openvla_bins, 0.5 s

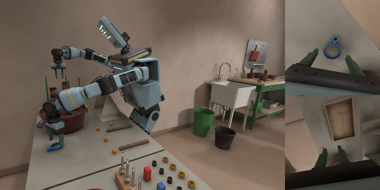R -727 -155 1371, -4 97 25, 87 -9 48, 34. L -489 260 886, -4 97 25, -86 -17 48, 88. Base. Camera 1301, 4 -97 -25

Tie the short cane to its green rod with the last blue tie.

128 128 128 128 128 128 78 128 146 133 128 128 128 205 128 128 128
